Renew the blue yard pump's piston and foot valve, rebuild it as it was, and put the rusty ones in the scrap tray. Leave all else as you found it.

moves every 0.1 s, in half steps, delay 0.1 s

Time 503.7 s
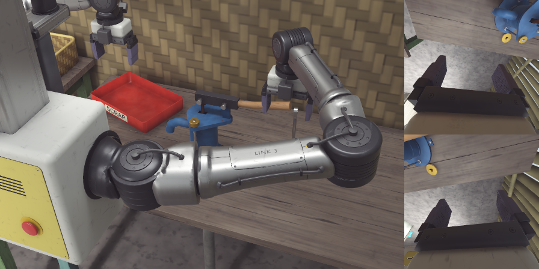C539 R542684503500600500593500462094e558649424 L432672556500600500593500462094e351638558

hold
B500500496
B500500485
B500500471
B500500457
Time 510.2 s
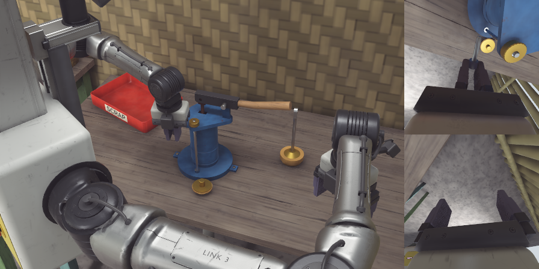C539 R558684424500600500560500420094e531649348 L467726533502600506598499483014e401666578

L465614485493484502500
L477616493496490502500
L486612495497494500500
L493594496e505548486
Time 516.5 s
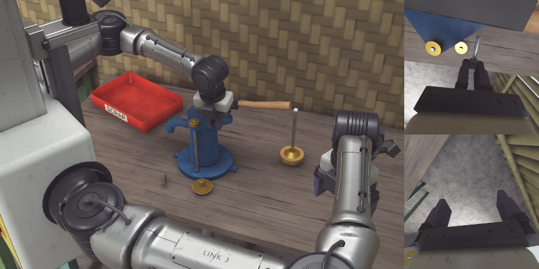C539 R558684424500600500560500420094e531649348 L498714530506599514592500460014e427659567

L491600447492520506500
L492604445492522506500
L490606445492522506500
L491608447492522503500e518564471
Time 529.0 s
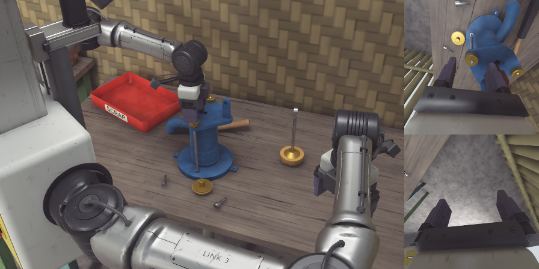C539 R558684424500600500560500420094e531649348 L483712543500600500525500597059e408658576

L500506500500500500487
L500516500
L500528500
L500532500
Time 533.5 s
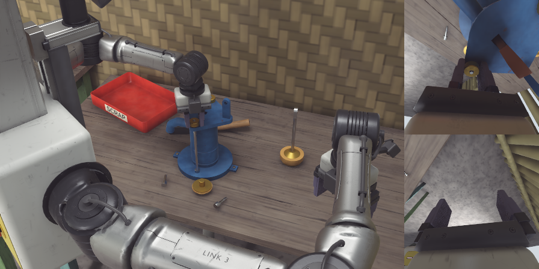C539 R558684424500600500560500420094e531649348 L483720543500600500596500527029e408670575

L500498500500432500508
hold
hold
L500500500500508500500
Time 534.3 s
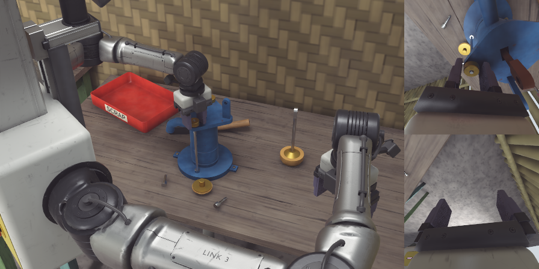C539 R558684424500600500560500420094e531649348 L483720543500600500591500542037e408671575

L500500500500616500500
L500500500500618500500e501488501
L500500500500616500500
L501498501500616500500
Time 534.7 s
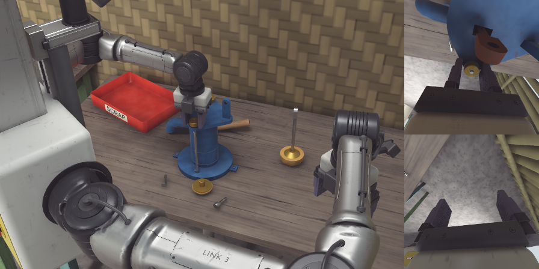C539 R558684424500600500560500420094e531649348 L483720543500600500590500456037e408669575

L500500500500616500500
L500500500500616500500e503490500
L500500500500616500500
L500500500500616500500
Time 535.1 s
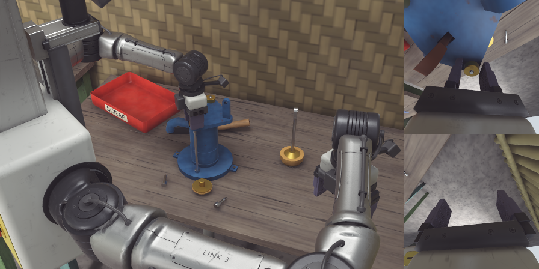C539 R558684424500600500560500420094e531649348 L483720543500600500523500403037e408667576

L499500499500618500500e503492500
L500500497500616500500
L500500500500616500500
L500500500500618500500e503490500
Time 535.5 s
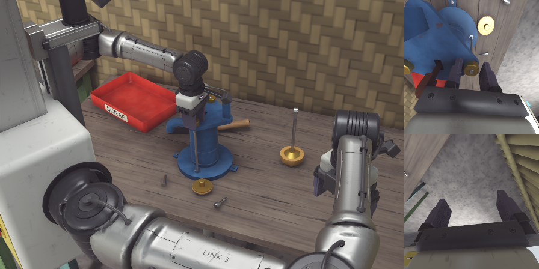C539 R558684424500600500560500420094e531649348 L483720543500600500440500420037e408666576

L500500500500616500500
L500498500500616500500
L500500500500616500500
L500500500500616500500e499490501
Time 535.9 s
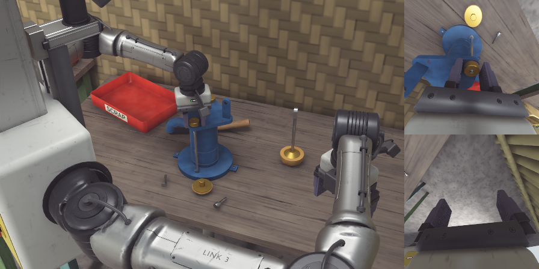C539 R558684424500600500560500420094e531649348 L483720543500600500400500497037e409664576

L500500500500616500500
L500500500500616500500
L500500500500616500500
L500500500500618500500e499490501
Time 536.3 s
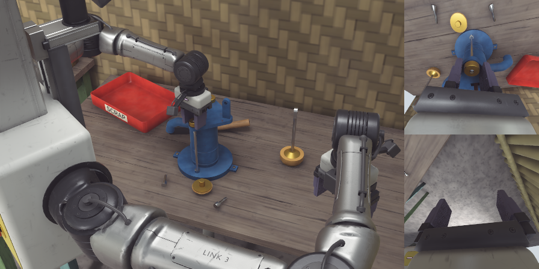C539 R558684424500600500560500420094e531649348 L483720543499600500434500575037e409663576

L499500501500618500500
L499500501500608500482
L500500500500568500500
hold
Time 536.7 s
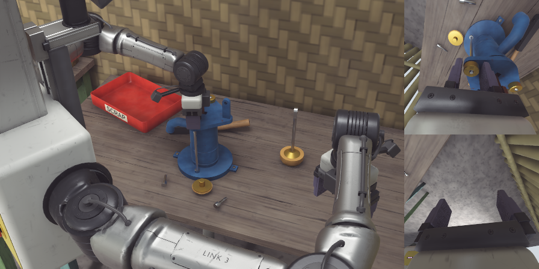C539 R558684424500600500560500420094e531649348 L483720543499600500515500599037e409662576

hold
hold
hold
hold
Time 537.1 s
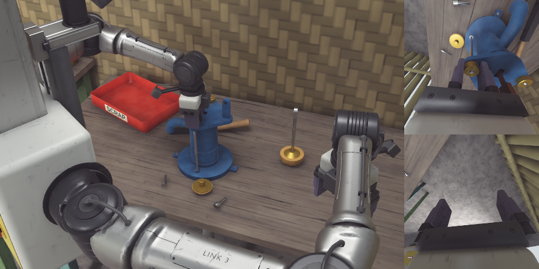C539 R558684424500600500560500420094e531649348 L483720543499600500524500597029e409662576

hold
L500500500499452499500
L500500500499402499500e500498500
L500500500500384500500
L500500500500384500500
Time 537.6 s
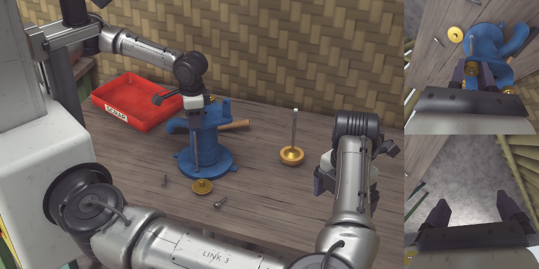C539 R558684424500600500560500420094e531649348 L483720543500600500477500597029e409662576

L500500500500384500500
L500500500500384500500e500500500
L500500500500382500500
L500500500500382500500
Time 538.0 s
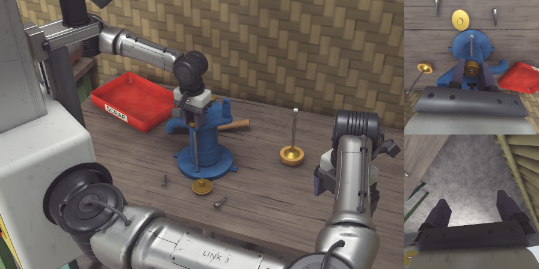C539 R558684424500600500560500420094e531649348 L483720543500600500410500544029e409663576

L500500500500384500500
L500500500500384500500
L500500500500384500500e500500500
L500500500500384500500
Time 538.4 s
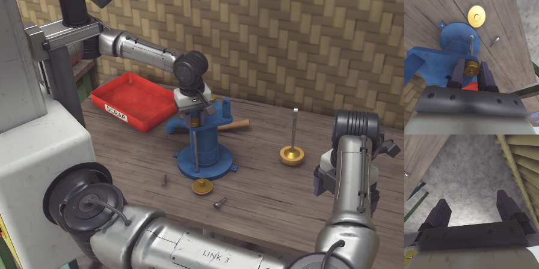C539 R558684424500600500560500420094e531649348 L483720543500600500409500459029e409665576

L500500500500382500500
L500500500500382500500
L500500500500384500500e500502500
L500500500500384500500
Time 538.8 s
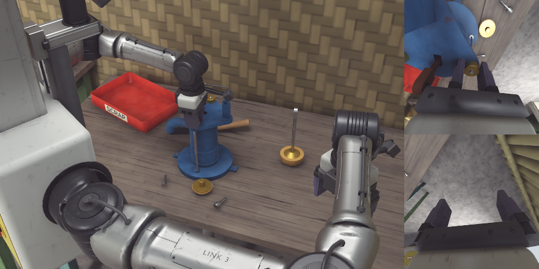C539 R558684424500600500561500420094e531649348 L483720543500600500475500403029e408666576

L500500500501384499500
L500500500501384499500
L500500500500384500500e501506499
L500500500500384500500
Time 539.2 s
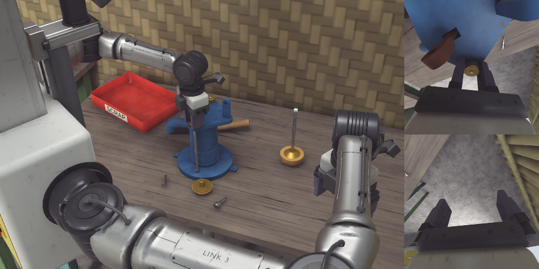C539 R558684424500600500560500420094e531649348 L483719543500600500559500419029e408668576

L500500500500384500500
L500500500500384500500e501508499
L500500500500382500500
L500500500500384500500
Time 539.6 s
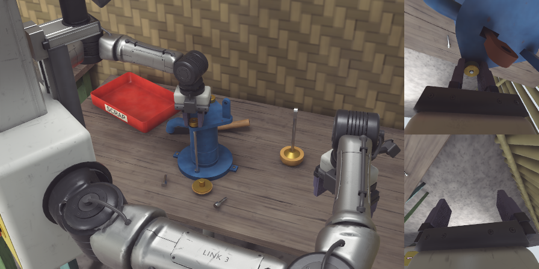C539 R558684424500600500561500420094e531649348 L483719543500600500600500494029e408669575

L500500500500384500500e501506499
L500500500500390500510
L500500500500432500509
hold
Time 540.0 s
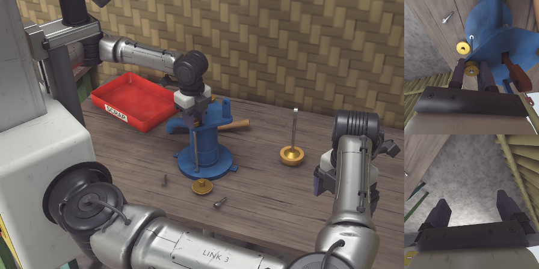C539 R558684424500600500560500420094e531649348 L483719543500600500573500569029e408671575

L500500500500496500500
hold
hold
hold
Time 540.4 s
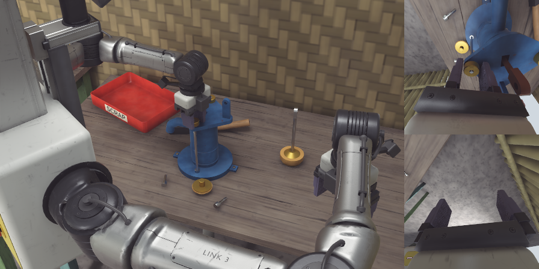C539 R558684424500600500560500420094e531649348 L483719543500600500569500572038e408671575

hold
L500500500500510500500
L500500500500550500500
L500500500500592500500e501488501
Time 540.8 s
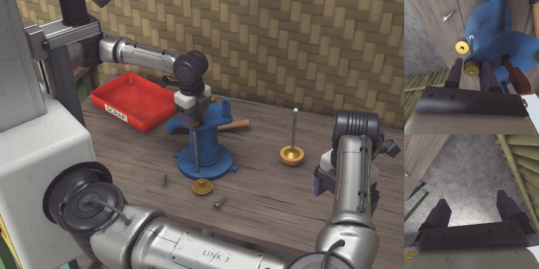C539 R558684424500600500560500420094e531649348 L483719543500600500575500566038e408671575

L500500500500612500500
L500500500500616500500
L501498501500618500500e503492500
L501498501500618500500
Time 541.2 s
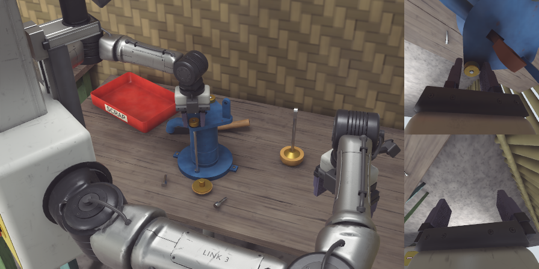C539 R558684424500600500560500420094e531649348 L483719543500600500599500488038e408670575

L500500500500616500500e501486501
L499502499500616500500
L500500500500616500500
L500500500500618500500
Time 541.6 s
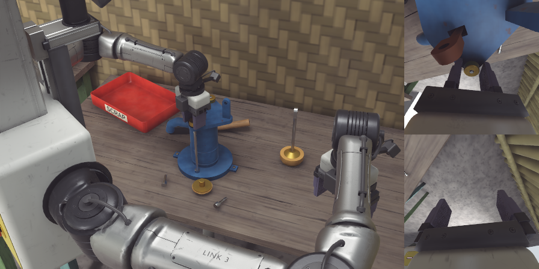C539 R558684424500600500560500420094e531649348 L483719543500600500554500416038e408667576

L501500499500616500500e503490500
L500500500500616500500
L500500500500616500500
L500500500500616500500
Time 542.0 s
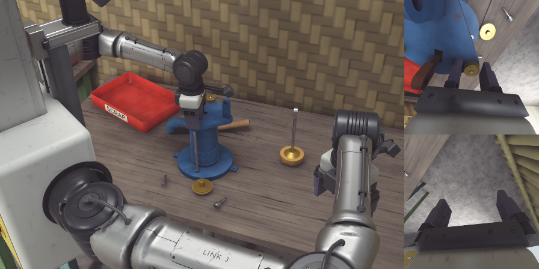C539 R558684424500600500561500420094e531649348 L483719543501600500468500405038e408666576

L500500500500616500500e503490500
L500500500500616500500
L500498500500616500500
L499500499500618500500
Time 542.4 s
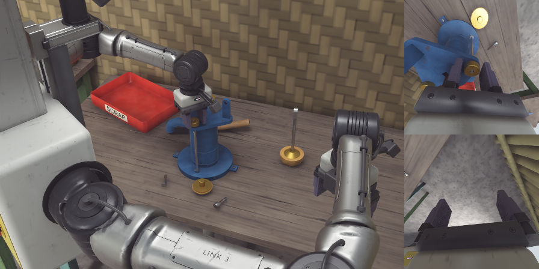C539 R558684424500600500560500420094e531649348 L483719543500600499407500464038e408664576

L500500500500616500500e503492500
L500500500500616500500
L500500500501616499500
L500500500501616499500e500494500
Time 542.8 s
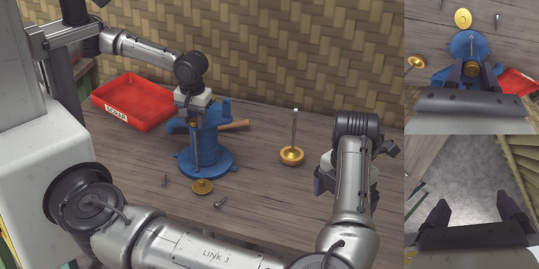C539 R558684424500600500560500420094e531649348 L483719543500600499413500550038e409664576

L500500500500616500500
L500500500500618500500
L499500501500618500500e503490500
L499500501500608500481
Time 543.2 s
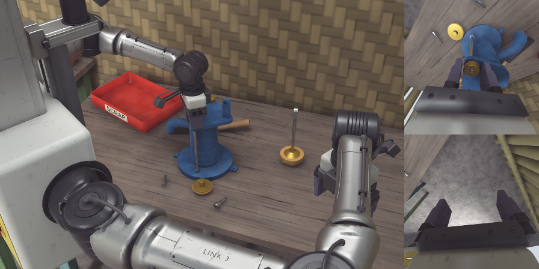C539 R558684424500600500561500420094e531648348 L483719543500600500484500599038e409663576

L500498500500566500500
L500500500500524500500
hold
L500500500
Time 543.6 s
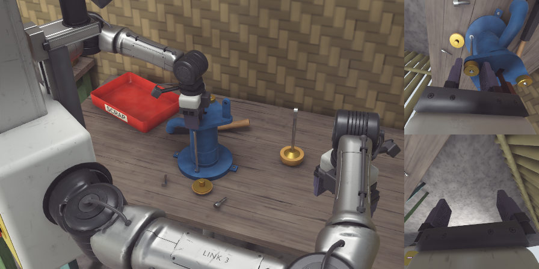C539 R558684424500600500560500420094e531649348 L483719543500600500525500597035e409661576

hold
hold
hold
L500500500500450500500
L500500500500400500500
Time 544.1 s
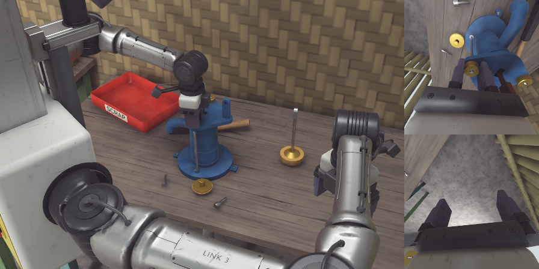C539 R558684424500600500560500420094e531649348 L483719543500600500525500597029e409662576

L500500500500384500500e500500500
L500500500500386500500
L500500500500384500500
L500500500500382500500
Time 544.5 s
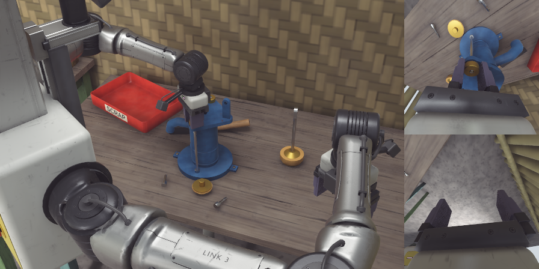C539 R558684424500600500561500420094e531649348 L483719543500600500447500585029e409662576

L500500500500384500500e500500500
L500500500500384500500
L501500499500382500500
L501500499500384500500
